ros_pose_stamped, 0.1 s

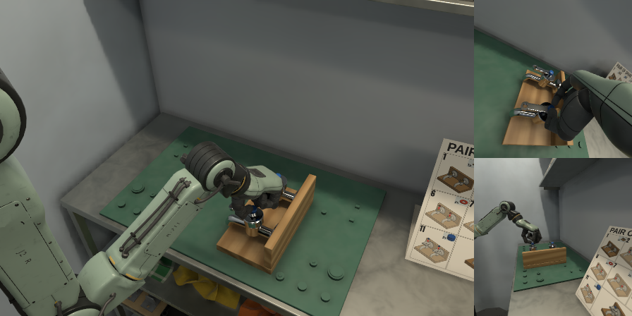R 493 -67 133, 0 0 -100, 99 -17 0, 1, tips 23 42 129, 25 70 131, 8 54 75, -14 51 67. Base. Camera 7 -443 841, 56 49 -66, 64 -77 -3
pose: {position: {x: 0.4931, y: -0.0672, z: 0.1330}, orientation: {x: -0.765, y: -0.643, z: -0.002, w: 0.001}}
gripper: {position: 0.0010}
thumb: {thumb_x: 0.0227, thumb_y: 0.0416, thumb_z: 0.1286}
index: {index_x: 0.0245, index_y: 0.0698, index_z: 0.1313}
middle: {middle_x: 0.0083, middle_y: 0.0536, middle_z: 0.0755}
ring: {ring_x: -0.0136, ring_y: 0.0515, ring_z: 0.0669}
base: {forward: 0.0000, left: 0.0000, turn_left: 0.000}

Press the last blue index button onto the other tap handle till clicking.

pose: {position: {x: 0.4931, y: -0.0673, z: 0.1303}, orientation: {x: -0.765, y: -0.644, z: -0.002, w: 0.001}}
gripper: {position: 0.0000}
thumb: {thumb_x: 0.0223, thumb_y: 0.0462, thumb_z: 0.1265}
index: {index_x: 0.0254, index_y: 0.0648, index_z: 0.1289}
middle: {middle_x: 0.0083, middle_y: 0.0536, middle_z: 0.0754}
ring: {ring_x: -0.0136, ring_y: 0.0515, ring_z: 0.0668}
base: {forward: -0.0001, left: 0.0000, turn_left: 0.000}
